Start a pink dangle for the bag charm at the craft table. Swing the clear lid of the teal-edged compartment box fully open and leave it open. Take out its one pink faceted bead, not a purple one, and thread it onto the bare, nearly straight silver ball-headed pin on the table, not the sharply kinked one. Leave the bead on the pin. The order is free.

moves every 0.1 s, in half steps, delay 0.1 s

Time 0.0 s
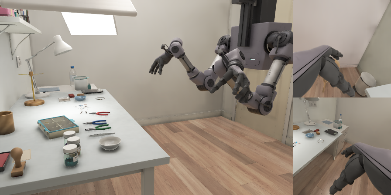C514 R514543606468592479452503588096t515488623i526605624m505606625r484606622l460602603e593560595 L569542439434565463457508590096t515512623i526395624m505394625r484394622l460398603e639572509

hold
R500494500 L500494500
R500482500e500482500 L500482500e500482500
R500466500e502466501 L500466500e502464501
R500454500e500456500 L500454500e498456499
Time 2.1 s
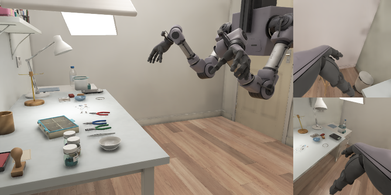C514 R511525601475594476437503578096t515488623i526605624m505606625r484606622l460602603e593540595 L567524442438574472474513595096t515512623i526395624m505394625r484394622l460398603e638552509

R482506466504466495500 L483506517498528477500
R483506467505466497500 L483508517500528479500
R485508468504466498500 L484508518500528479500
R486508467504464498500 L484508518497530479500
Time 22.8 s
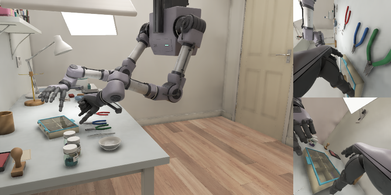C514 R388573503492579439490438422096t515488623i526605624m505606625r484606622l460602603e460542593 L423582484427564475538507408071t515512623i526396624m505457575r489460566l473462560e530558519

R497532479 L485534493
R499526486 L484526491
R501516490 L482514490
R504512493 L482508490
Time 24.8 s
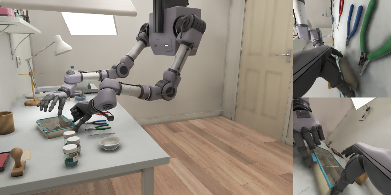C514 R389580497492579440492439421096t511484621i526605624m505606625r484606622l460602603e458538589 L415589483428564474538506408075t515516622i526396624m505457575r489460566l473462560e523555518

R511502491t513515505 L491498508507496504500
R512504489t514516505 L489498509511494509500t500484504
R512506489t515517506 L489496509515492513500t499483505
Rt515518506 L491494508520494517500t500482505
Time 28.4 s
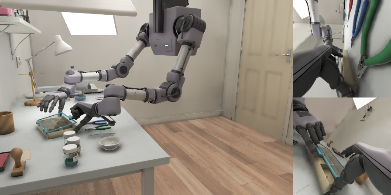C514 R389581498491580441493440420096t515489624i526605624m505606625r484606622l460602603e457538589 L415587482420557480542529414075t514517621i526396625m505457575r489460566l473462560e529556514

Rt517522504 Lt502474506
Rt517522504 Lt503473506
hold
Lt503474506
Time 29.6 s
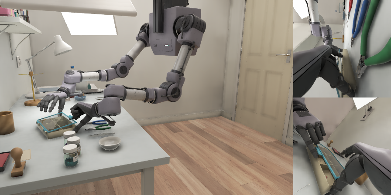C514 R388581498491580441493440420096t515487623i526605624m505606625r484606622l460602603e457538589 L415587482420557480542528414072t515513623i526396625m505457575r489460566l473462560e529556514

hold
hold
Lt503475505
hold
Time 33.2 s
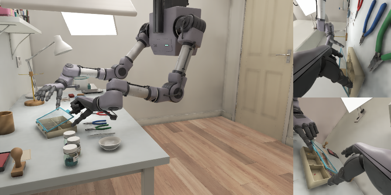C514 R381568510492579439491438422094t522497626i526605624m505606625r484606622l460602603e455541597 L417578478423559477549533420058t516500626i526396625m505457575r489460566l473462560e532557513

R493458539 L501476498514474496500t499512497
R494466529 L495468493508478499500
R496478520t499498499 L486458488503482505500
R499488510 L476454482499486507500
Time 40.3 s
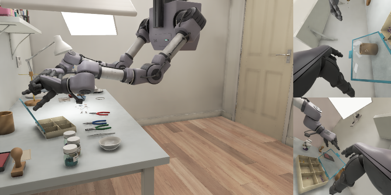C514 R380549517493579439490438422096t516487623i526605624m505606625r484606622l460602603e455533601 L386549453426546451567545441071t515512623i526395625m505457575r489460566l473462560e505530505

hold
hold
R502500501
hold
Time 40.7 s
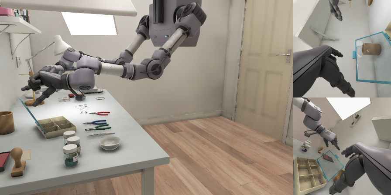C514 R380548517493579439490438422096t516487623i526605624m505606625r484606622l460602603e455531601 L386548453426547451567545441071t515512623i526395625m505457575r489460566l473462560e505527505

hold
hold
hold
Rm500490500r500497501
Rm500466493r502477499l503488505
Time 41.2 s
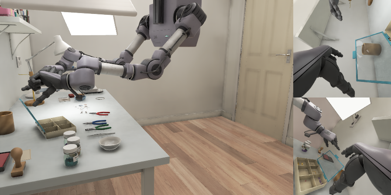C514 R380548517493579439490438422096t516487623i526605624m505599625r484604622l460601603e455531601 L386548453426546451567545441071t515512623i526395625m505457575r489460566l473462560e505527505

Rm500446471r505443480l509458503
Ri500499500m500453457r504442455l512439479
Rm500475463r502464451l509454455
Rr500490469l503481457
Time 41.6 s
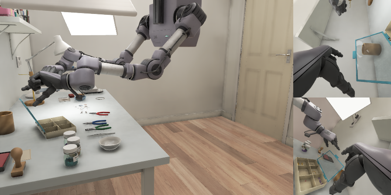C514 R380548517493579439490438422072t516487623i526604625m505544581r489540575l473537573e455531601 L386548453426546451567545441071t515512623i526395625m505457575r489460566l473462560e505527505

Rm500498493
Rm500500495r500500495l500500493
Rr500501496l500500498
hold
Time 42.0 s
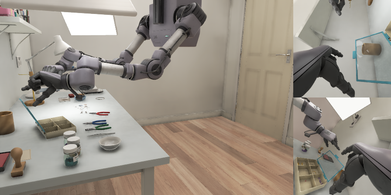C514 R380548517493579439490438422072t516487623i526604624m505544575r489540567l473537560e455531601 L386548453426546451567545441071t515512623i526395625m505457575r489460566l473462560e505527505

hold
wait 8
R497508500500498503500t499508502i499494501 L516500506t500498500i500504501
R493516502500496506500t499512502i499490501 L534500513t500495501i500506501
R490528505501494508500t500513501i499489501 L555502521501500498500t500492501i499508501
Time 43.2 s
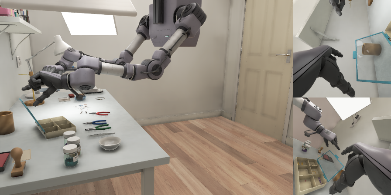C514 R379549517492579439492438422065t515492624i525600625m505544575r489540566l473537560e454530602 L389547454426546451567545441068t515511623i526398625m505457575r489460566l473462560e509531507

R486536507501492511500t500512497i499490498 L568502522504498498500t499490501i499509500
R484540510500492513500t500511491i499490493 L564502515512498495500t500490500i499510499
R484540513500494513500t500510488i499490489 L550502506519498490500t500490496i499510494
R484540513500496513500t500509487i499491487 L539502497527496487500t500490491i499509490
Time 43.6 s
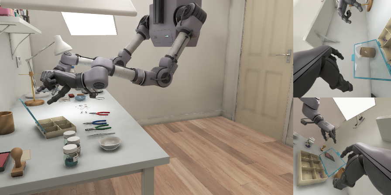C514 R376558519488578438503438421038t515511616i524583618m505544575r489540566l473537560e450528603 L403548458429554455570546446046t515496624i524413624m505457575r489460566l473462560e519539512

R483538514498496514500t500509492i499491491 L533504492532494485500t500490487i499509487
R484538515498496514500t500510496i499491496 L530504489530494484500t500490488i499509490
R484538518500498513500t500510499i499490499 L530502489530492484500t500490493i499509495
R486538519500500513500t500510500i499490500 L533502489531490482500t500490497i499509498
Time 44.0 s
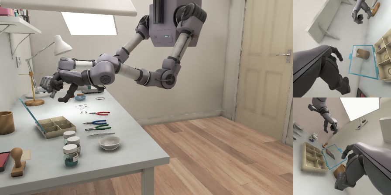C514 R372566523482576437511438422020t515522608i523571610m505544575r489540566l473537560e446525605 L411549456439571466578549461026t515483609i523425610m505457575r489460566l473462560e522540509

R487534518499500510500t500509500i499489500 L535504490530488484500t500490499i499510499
R490528515501500508500 L535504488530486484500t500490500i499510500
R491518511499500507500t500504500i499495500 L535504488530486484500t500492500i499505500
R495510506t500504500i500496500 L536504486528484482500i499505500
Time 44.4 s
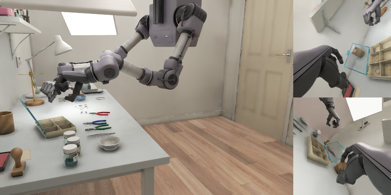C514 R370572526477574437515439423006t515531609i522560610m505544575r489540566l473537560e443522606 L418551455450583477586546477010t515472609i522436610m505457575r489460566l473462560e524540506

Rt500496499i500497499l500500499 L535504488527484484500t500496500
Rt501504497i499490495m500500498r500500498l500500498 L535506488526482485500t500503498i499506497m500500499r500500499l500500499
Rt500501500i500499500m500500499r500500501l500500499 L536506486526480485500t500504500i500501500
Rt500503501i500502501r500500501l500500501 L535504488526478485500t500501500
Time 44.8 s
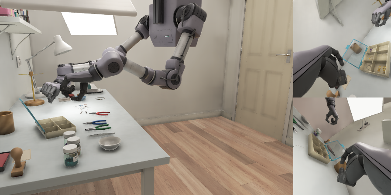C514 R369572526476574436516438423000t516534607i521552607m505544573r489540565l473537559e442522606 L427552452464593491593536501006t515470608i522442608m505457574r489460566l473462559e527540503

Rt500501500i500501501r500500501l500500501 L536504486524478484500t500498500i500501500
Rt500502501i500502501m500500501 L536506486523476486500t501489496i499509495m500500498r500500498l500500499
Rt500501500 L534506485522476487500t500497500i500499500m500500501r500500501l500500501
L534506485523474486500m500500501
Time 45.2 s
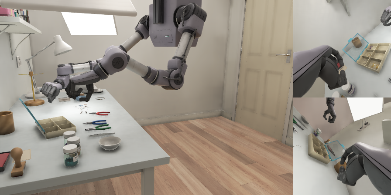C514 R369572526476574437516438423000t516536608i522556610m505544574r489540566l473537560e442522606 L436553449475597502594524523000t516464606i522446607m505457573r489460565l473462559e530540500

L536506483523474486500
L534506485519474487500
L534506485518472489500
L534506485518470489500
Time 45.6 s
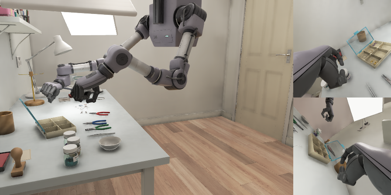C514 R369572526476574437516438423000t516536608i522557610m505544574r489540566l473537560e442522606 L443555447482598512590511542003t515467608i522440609m505457574r489460566l473462560e533539497

L534506482518470489500
L534506482516470490500
L534506482515468489500
L534506482513468491500
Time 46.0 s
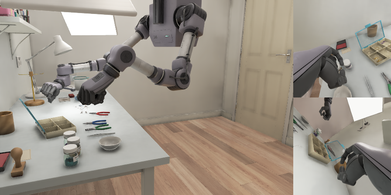C514 R369572526476574437516438423000t516536608i522557610m505544574r489540566l473537560e442522606 L451556443486596522576496565003t515467608i522440609m505457574r489460566l473462560e536539495

L533506481513468491500
L533506481511468491500
L533506481509466492500
L533506481509466492500
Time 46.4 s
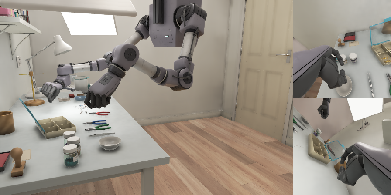C514 R369572526476574437516438423000t516536608i522557610m505544574r489540566l473537560e442522606 L459557438485595527556486581003t515467608i522440609m505457574r489460566l473462560e539539493

L533506481509466492500
L533506481508466494500
L534506479507466495500
L534506479505466497500
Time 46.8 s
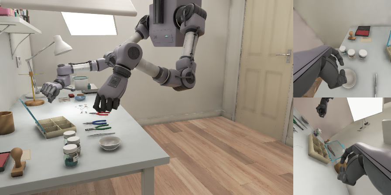C514 R369572526476574437516438423000t516536608i522557610m505544574r489540566l473537560e442522606 L465559435483594529536479591003t515467608i522440609m505457574r489460566l473462560e542538491

L534506479504464495500
L533506481504464495500
L533506481504464495500
L533506481501464496500
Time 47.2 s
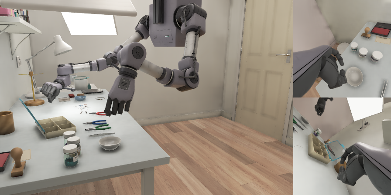C514 R369572526476574437516438423000t516536608i522557610m505544574r489540566l473537560e442522606 L472560430478594527509475596003t515467608i522440609m505457574r489460566l473462560e545538490

L534506479500464497500
L534506479498464499500
L534506479498464499500
L533504481498464499500
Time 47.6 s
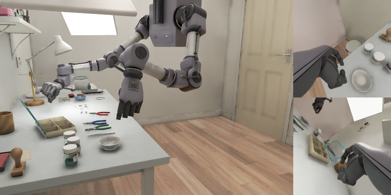C514 R369572526476574437516438423000t516536608i522557610m505544574r489540566l473537560e442522606 L480561424472594519479475594003t515467608i522440609m505457574r489460566l473462560e548538489

L533504481496464499500
L535506480496464499500
L535506480494466500500
L533504481493466502500
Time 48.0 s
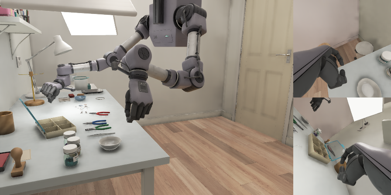C514 R369572526476574437516438423000t516536608i522557610m505544574r489540566l473537560e442522606 L488562420468594508454477586003t515467608i522440609m505457574r489460566l473462560e551538489

L534506482492464501500
L534506482492466501500
L536506483492466501500
L534506485490466502500
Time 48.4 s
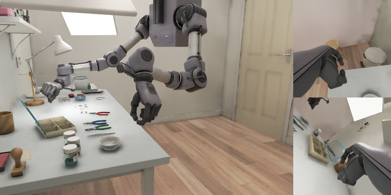C514 R369572526476574437516438423000t516536608i522557610m505544574r489540566l473537560e442522606 L494563416467594495435481574003t515467608i522440609m505457574r489460566l473462560e553538489

L532506485490468502500
L525504487492474501500
L518502492494482500500
hold
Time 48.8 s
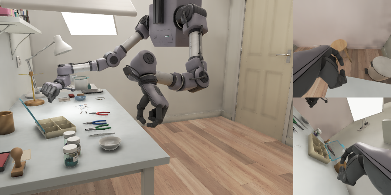C514 R369572526476574437516438423000t516536608i522557610m505544574r489540566l473537560e442522606 L500564412468593481421485559003t515467608i522440609m505457574r489460566l473462560e555539489

hold
L500500500
hold
B500501501
B503509505
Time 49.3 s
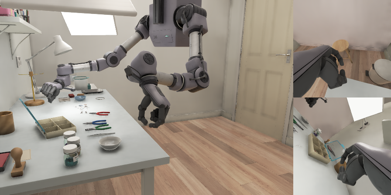C514 R369572526476574437516438423000t516536608i522557610m505544574r489540566l473537560e442522606 L501564412468593480420485558003t515467608i522440609m505457574r489460566l473462560e555539489

B508523512
B513537520
B516545524
B516545524
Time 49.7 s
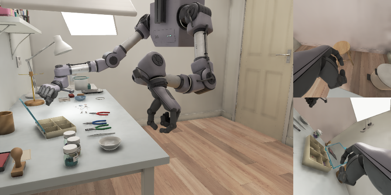C514 R377572497481573435521438424000t516536608i522557610m505544574r489540566l473537560e444522586 L516564392470593478416485552003t515467608i522440609m505457574r489460566l473462560e563539475

B513538520
B509525514
B504510506
hold
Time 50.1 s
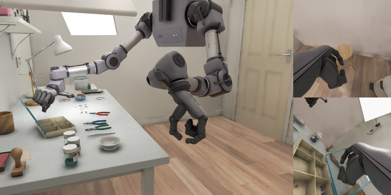C514 R382572482483574434523438425000t516536608i522557610m505544574r489540566l473537560e447522569 L525564381470593477414485550003t515467608i522440609m505457574r489460566l473462560e571539464

hold
hold
hold
hold
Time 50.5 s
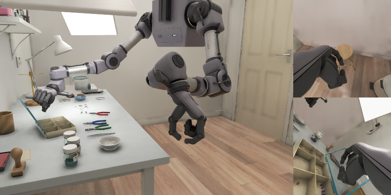C514 R382572483483574435523438425000t516536608i522557610m505544574r489540566l473537560e446522570 L524564382470593477414485550003t515467608i522440609m505457574r489460566l473462560e570539465

hold
hold
hold
R506500505504500495500
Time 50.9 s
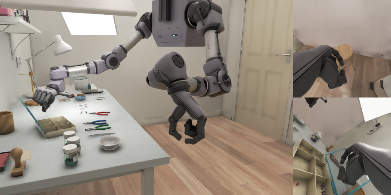C514 R382572483483574435523438425000t516536608i522557610m505544574r489540566l473537560e446522570 L524564382470593477414485550003t515467608i522440609m505457574r489460566l473462560e570539464

R513500516509500489500
R520502525517500483500
R525502532522502477500
R528502535524504476500
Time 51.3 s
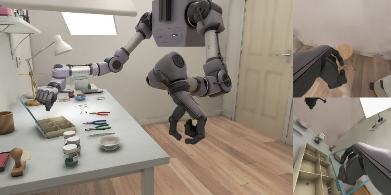C514 R387573490494584446514447416000t516536608i522557610m505544574r489540566l473537560e452528573 L524564382470593477414485550003t515467608i522440609m505457574r489460566l473462560e570539464

R528504540525506477500
R526504541525508477500
R523502541525510477500
R520502544525512477500
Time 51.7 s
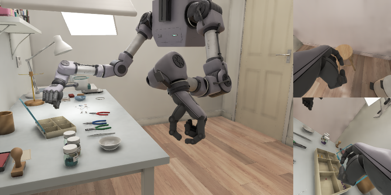C514 R393574499506593463500463407000t516536608i522557610m505544574r489540566l473537560e458534577 L524564382470593477415485550003t515467608i522440609m505457574r489460566l473462560e570539464

R520504544527514478500
R519504543525516480500
R519504543524518481500
R516504546526520483500
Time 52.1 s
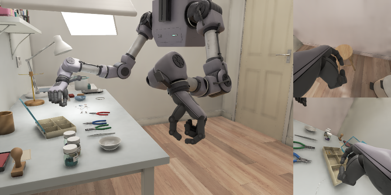C514 R398575510517596479483482403000t516536608i522557610m505544574r489540566l473537560e462538580 L524564382470593477415485550003t515467608i522440609m505457574r489460566l473462560e570539464

R515504544524520484500
R514504541523522486500
R513504543523524486500
R513504543522524487500
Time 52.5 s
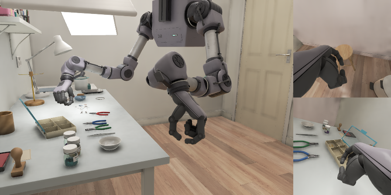C514 R401576519524597491467499406000t516536608i522557610m505544574r489540566l473537560e466541582 L524564382470593477414485550003t515467608i522440609m505457574r489460566l473462560e570539464

R510504543522524490500
R510506543522526490500
R510504540521528491500
R510504540519530493500
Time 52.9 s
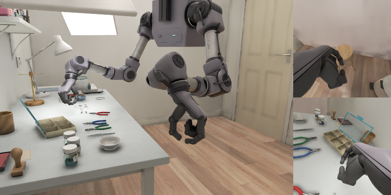C514 R404577529531595500449517415000t516536608i522557610m505544574r489540566l473537560e470543585 L524564382470593477415485550003t515467608i522440609m505457574r489460566l473462560e570539464

R509504542518530494500
R509506542518530494500
R507504541518530497500
R507504541517532499500
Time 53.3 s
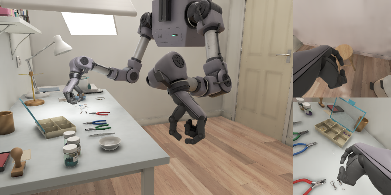C514 R406578539535593506430530435000t516536608i522557610m505544574r489540566l473537560e474545587 L524564382470593477415485550003t515467608i522440609m505457574r489460566l473462560e570539464

R507504541517532499500
R507506541514532499500
R507504538514532502500
R506504539513534503500
